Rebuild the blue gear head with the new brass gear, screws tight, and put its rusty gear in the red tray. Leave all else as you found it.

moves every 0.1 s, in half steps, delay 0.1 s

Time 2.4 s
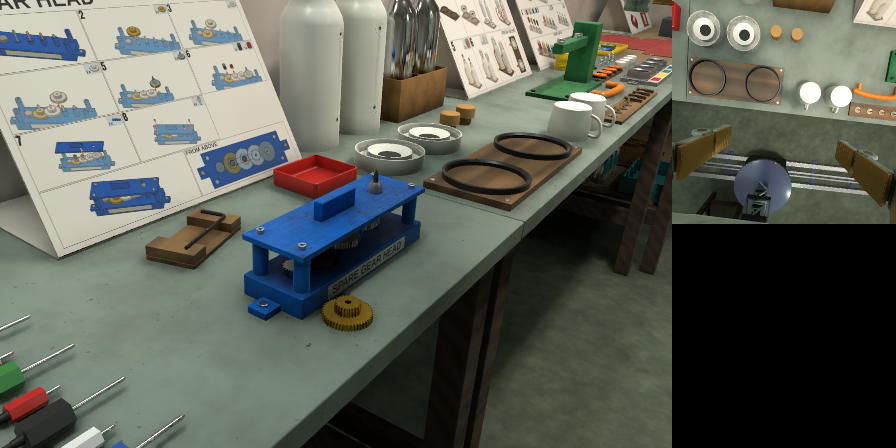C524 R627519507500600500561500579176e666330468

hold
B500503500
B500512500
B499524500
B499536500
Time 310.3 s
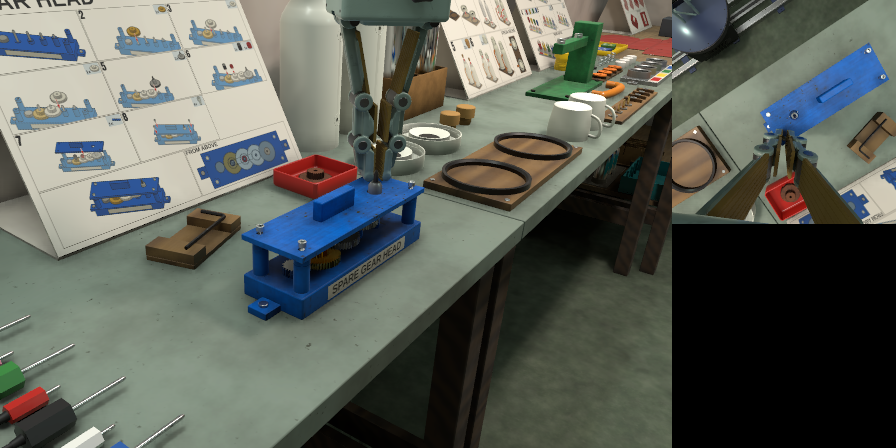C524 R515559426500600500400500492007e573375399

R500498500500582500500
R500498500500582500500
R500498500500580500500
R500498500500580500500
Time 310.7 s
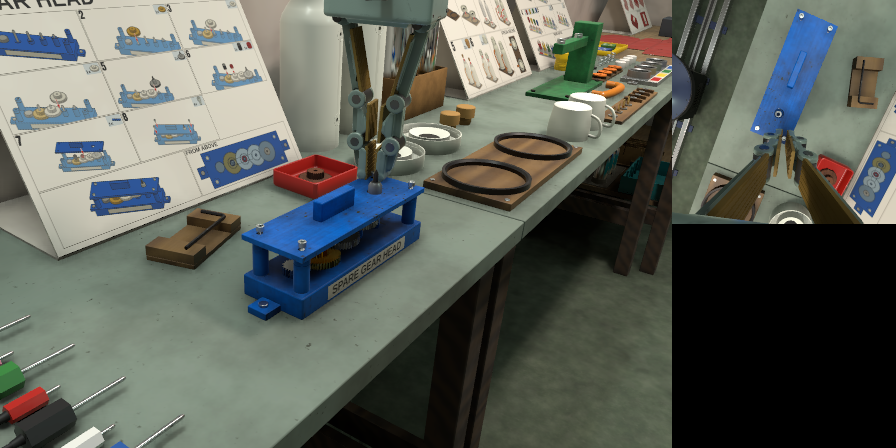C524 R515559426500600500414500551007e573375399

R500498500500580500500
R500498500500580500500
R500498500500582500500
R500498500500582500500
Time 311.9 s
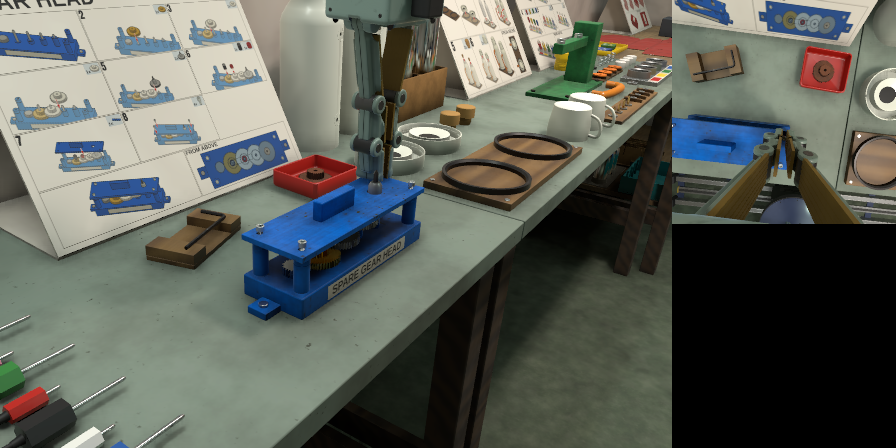C524 R515559426500600500572500569007e573375398

R500498500500582500500
R500498500500582500500
R500498500498580501500
R500498500498580501500
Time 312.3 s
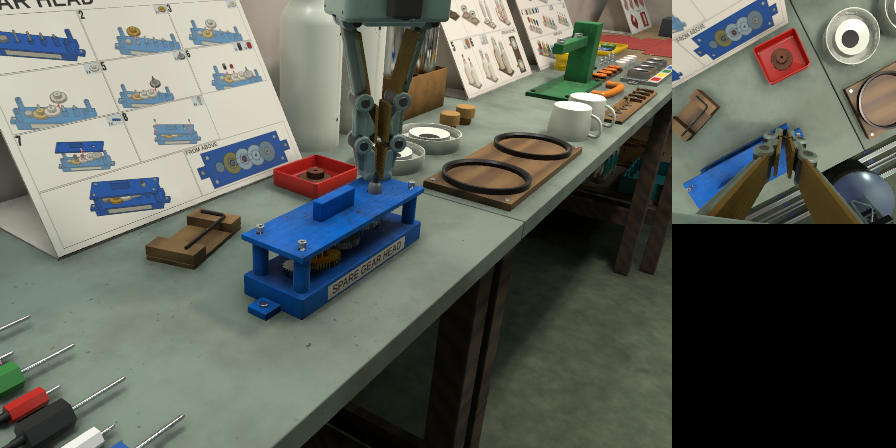C524 R515559426500600500599500514007e573375399

R500498500500580500500
R500498500500580500500
R500498500500582500500
R500498500500582500500
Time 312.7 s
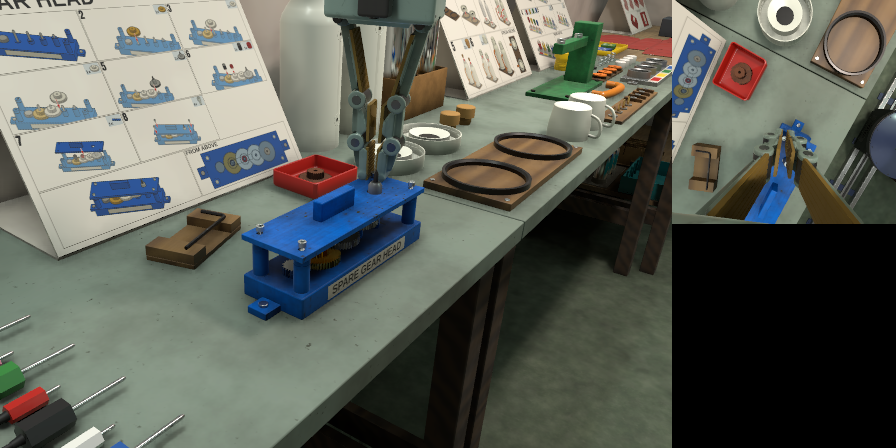C524 R515559426500600500589500455007e573375399

R500498500500580500500
R500498500500580500500
R500498500500580500500
R500498500500580500500
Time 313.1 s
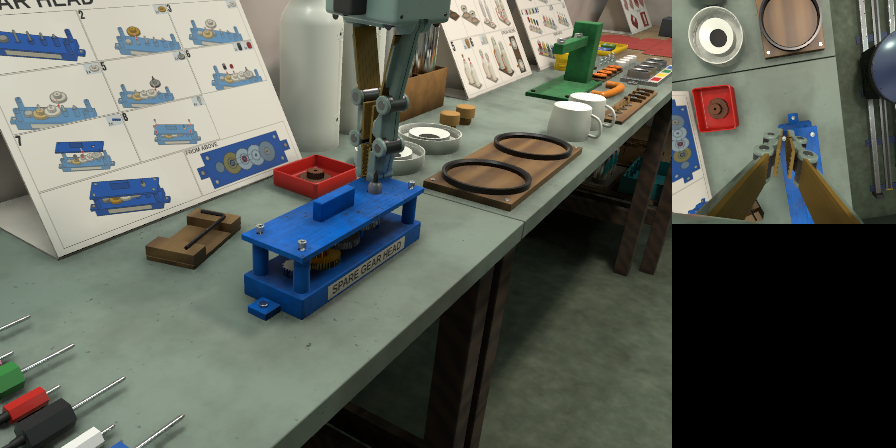C524 R515559426500600500547500412007e573375398

R500498500500582500500
R500498500500580500507
R500498500500560500500
hold
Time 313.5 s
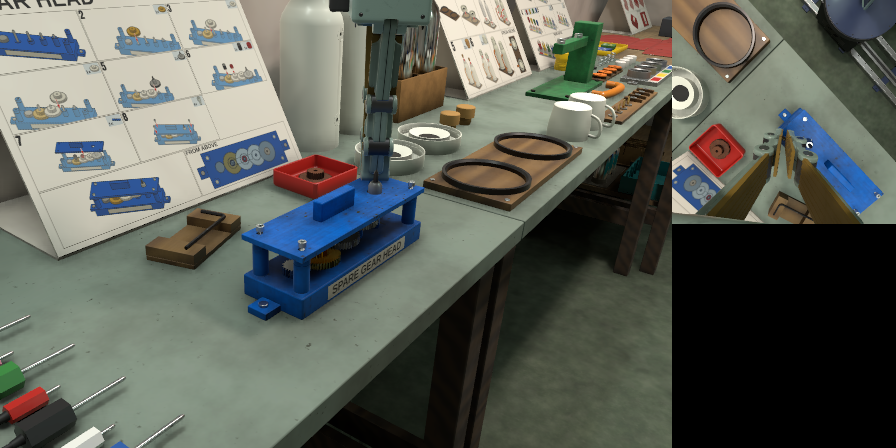C524 R514559426500600500493500400012e573375399

R500500500500504500500
hold
hold
hold
R500500500500466500500
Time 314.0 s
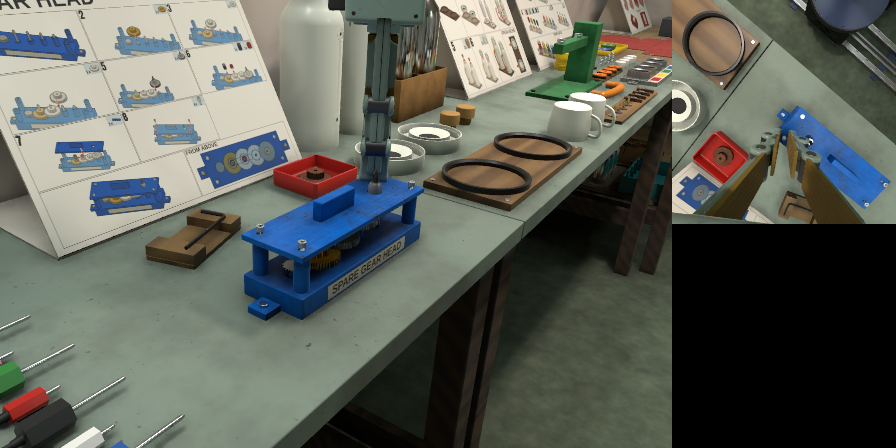C524 R514558426500600500491500400014e573375399

R500500500500432500500
R500500500500420500500
R500500500500420500500
R500500500498418501500
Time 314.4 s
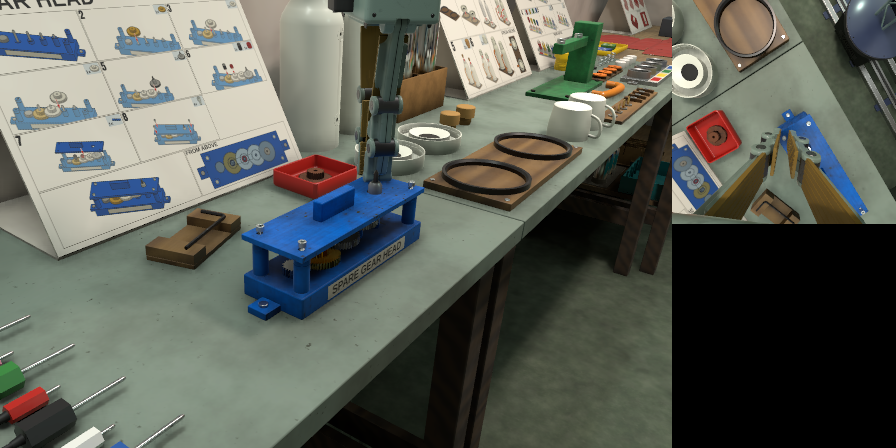C524 R514559426500600500538500407014e573375398

R500500500498418501500
R501500502500420500500
R500500500500420500500
R500500500500420500500
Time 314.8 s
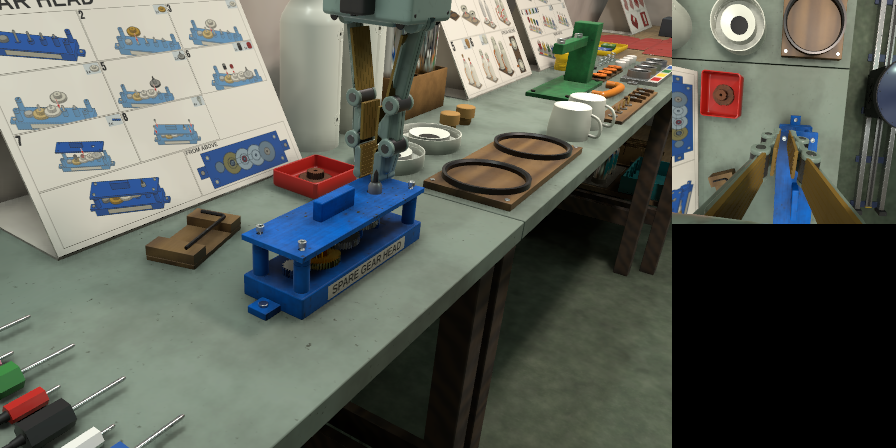C524 R515558426500600500584500446014e573375399

R500500500500420500500
R500500500500418500500
R500500500500418500500
R500500500500420500500
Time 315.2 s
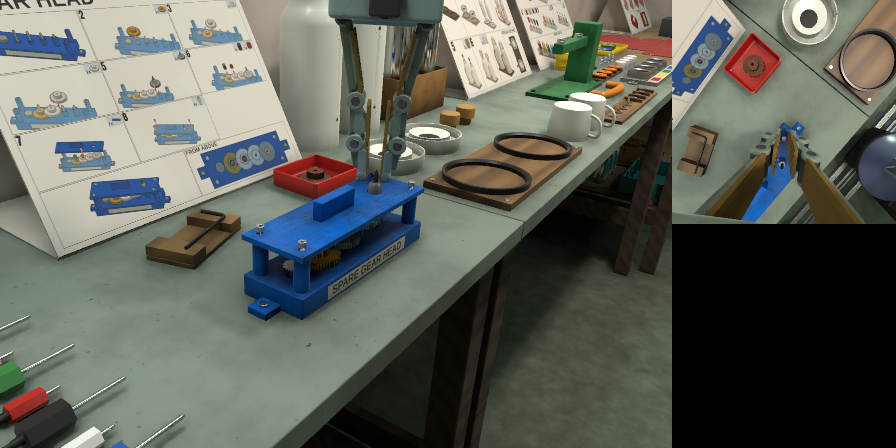C524 R515558426500600500600500505014e573375399

R500500500500420500500
R500500500500418500500
R500500500500418500500
R500500500500420500500
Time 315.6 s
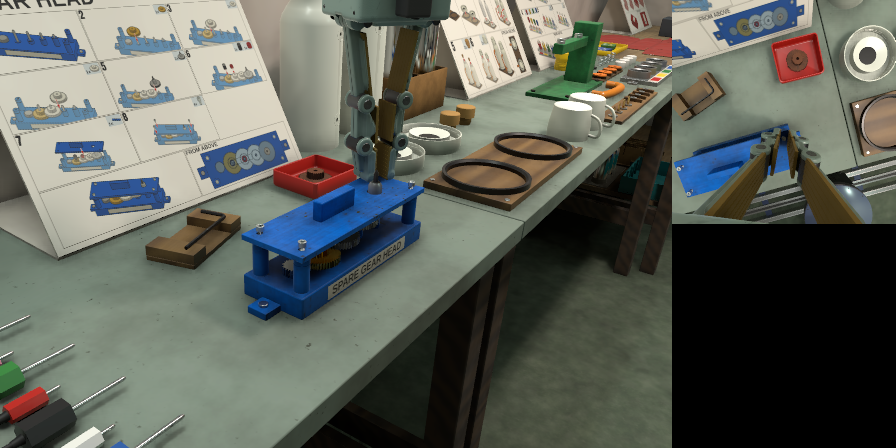C524 R515558426500600500579500562014e573375399

R500500500500420500500
R500500500500420500500
R500500500500420500500
R500500500500420500500
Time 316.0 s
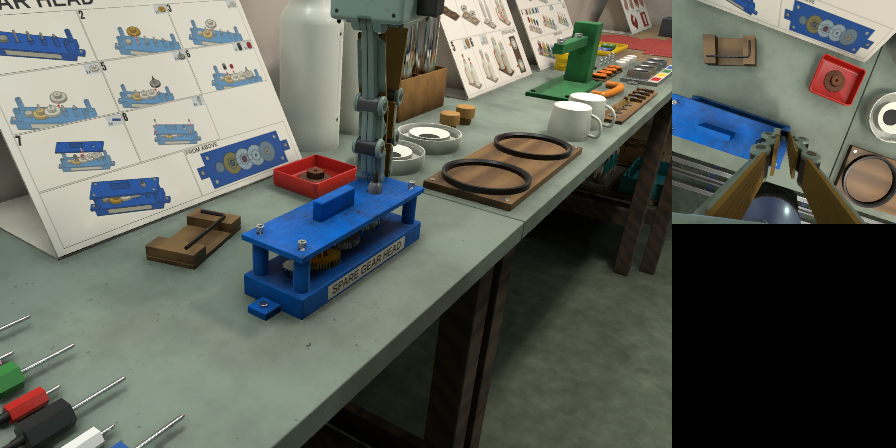C524 R515558426500600500529500596014e573375399

R500500500500420500500
R500500500500420500500
R500500500500420500500
R500500500500420500500
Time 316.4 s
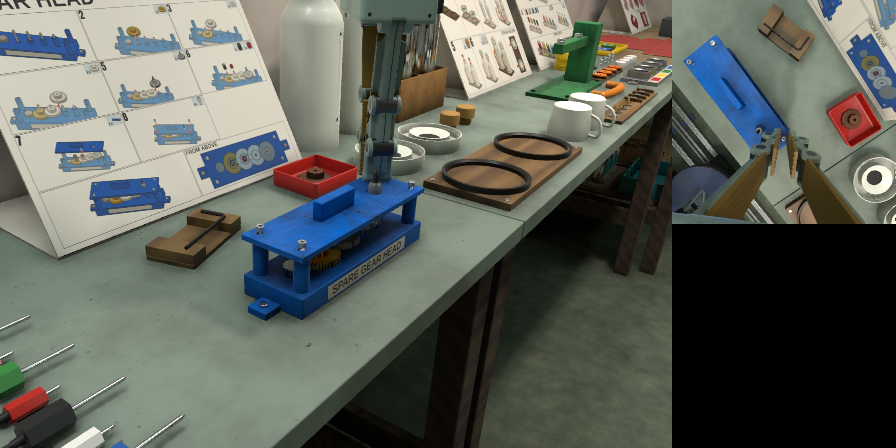C524 R515558426500600500469500595014e573375399

R500500500500420500500
R500500500500420500500
R500500500500418500500
R500500500500418500500
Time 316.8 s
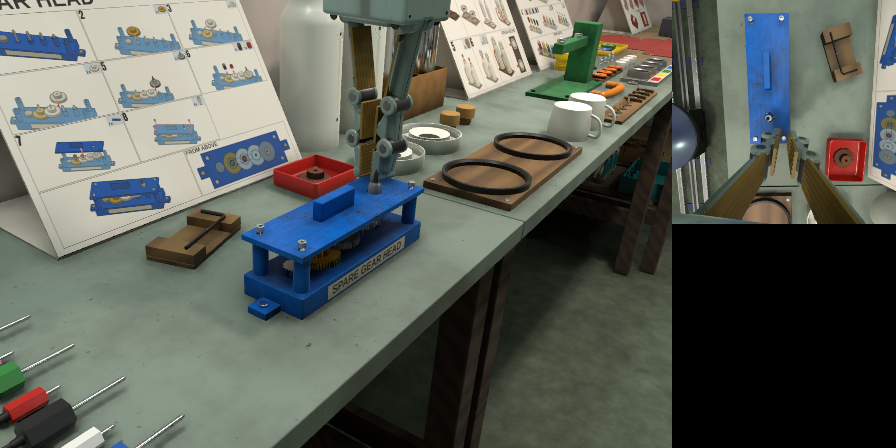C524 R515558426500600500420500560014e573375399

R500500500498420501500
R500500500498420501500
R500500500500420500500
R500500500501420502500
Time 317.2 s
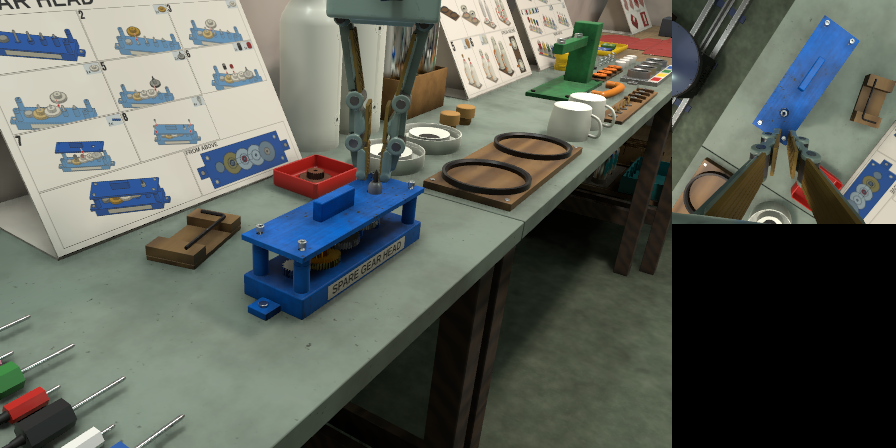C524 R515558426500600499400500503014e573375399

R500500500501420502500
R500500500500420500500
R500500500500418500500
R500500500500440500500
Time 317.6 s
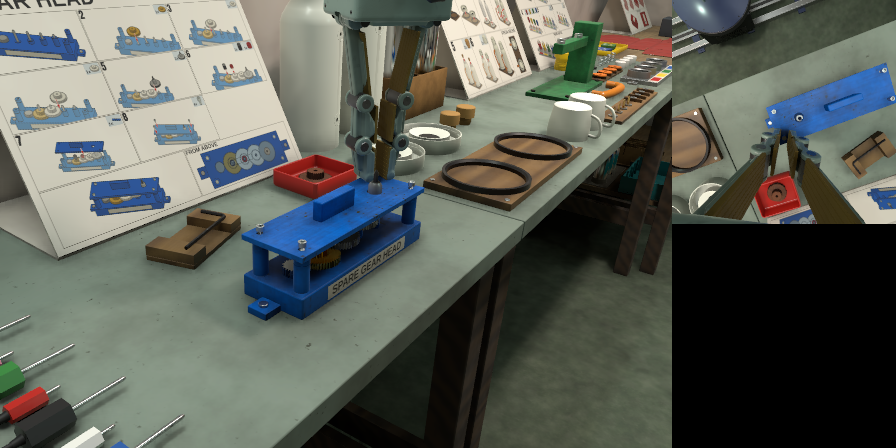C524 R514559426500600500417500445014e573375399

R500500500500474500493
hold
hold
hold
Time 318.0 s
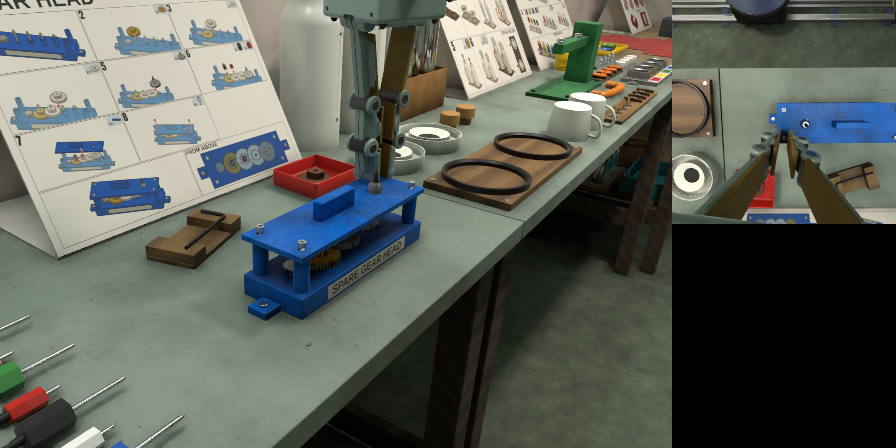C524 R515558426500600500429500429008e573375399

hold
hold
R500500500500500500497
hold
hold
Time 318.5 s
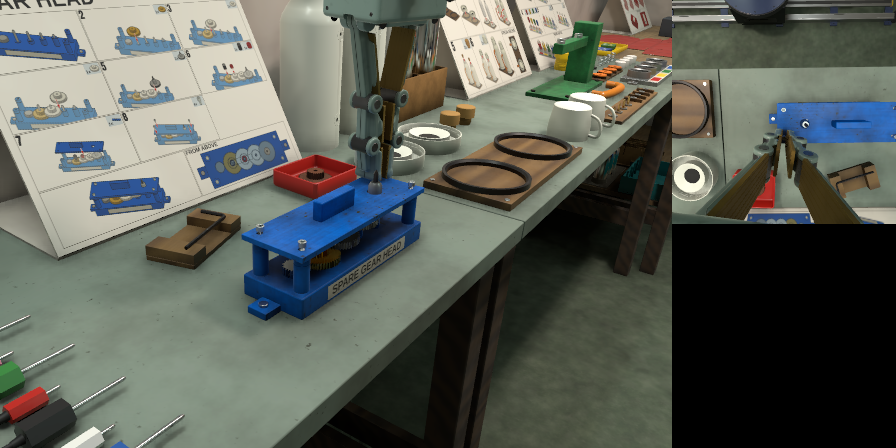C524 R515558426500600500429500430007e573375399

R500500500500534500500
R500500500500568500500
R500500500500580500500
R500500500500580500500
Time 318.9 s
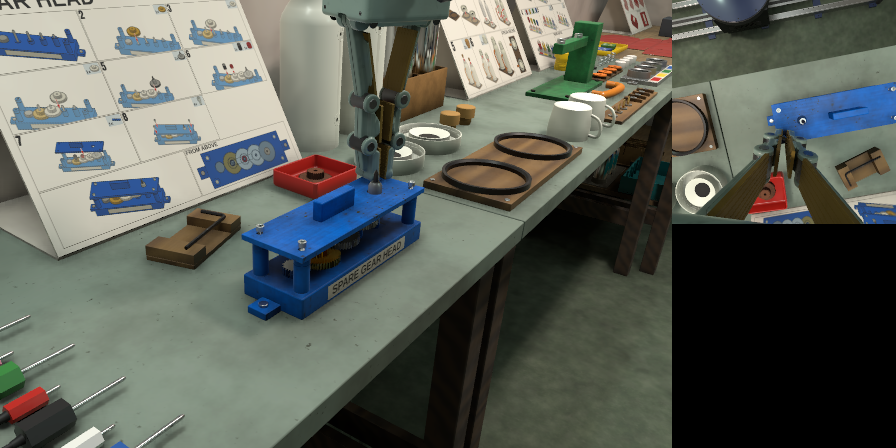C524 R515558426500600500410500456007e573375399

R500500500500582500500
R500500500500582500500
R500500500500580500500
R500500500500580500500
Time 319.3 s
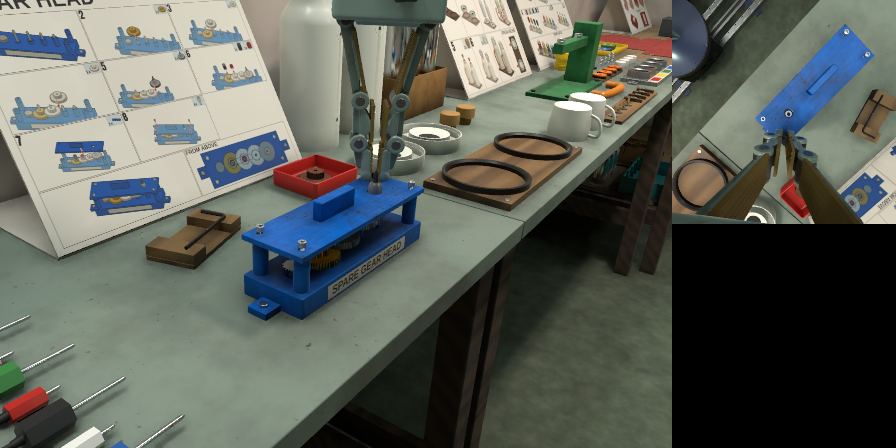C524 R515559426500600500401500516007e573375399

R500500500500580500500
R500500500500580500500
R500498500500582500500
R500498500498580501500
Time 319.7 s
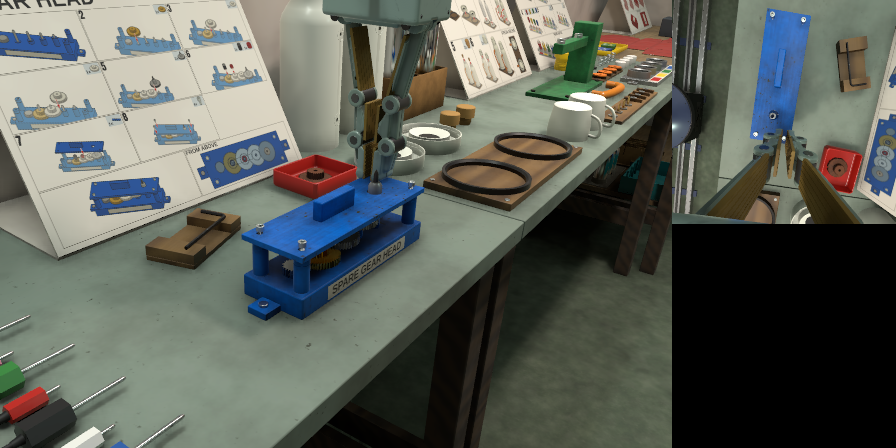C524 R515559426500600500429500570007e573375398

R500498500498580501500
R500498500500582500500
R500498500501580497500
R500498500500580500500
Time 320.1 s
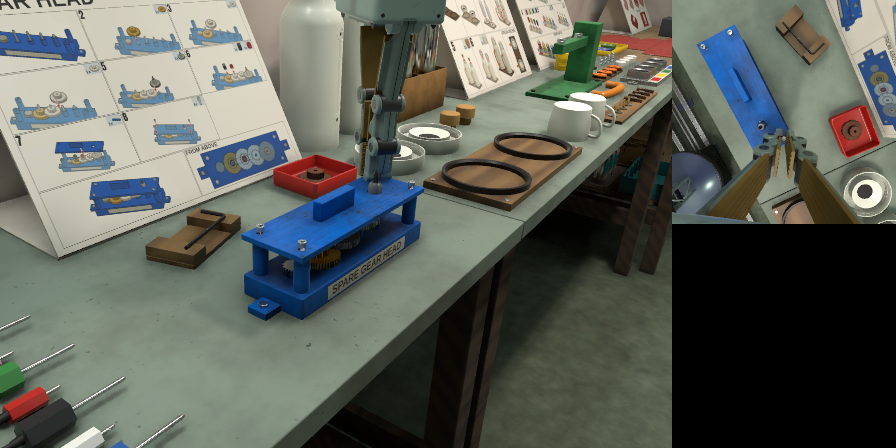C524 R515559426500600500482500598007e573375398

R500498500498580501500
R500498500498580501500
R498498501500580500500
R500498500500582500500
